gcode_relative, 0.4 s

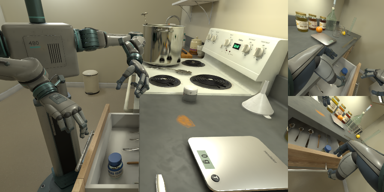R 502 -1 153, 16 8 -98, 87 46 17, 55, tips 15 12 122, 24 82 123, 6 82 122, -8 31 78, -18 32 70. L 502 192 252, 26 -75 -61, -94 -34 1, 71, tips 15 -4 122, 23 -91 122, 6 -91 122, -8 -31 79, -18 -33 71. Camera 966 -77 489, -73 53 -44, 58 82 3

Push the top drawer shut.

T1 G91 G1 X-50.5 Y-37.5 Z-67.1 A4.1 B-7.7 C-2.4 S54.5
T2 G91 G1 X-0.1 Y0.0 Z0.0 A0.0 B0.0 C0.0 S71.3
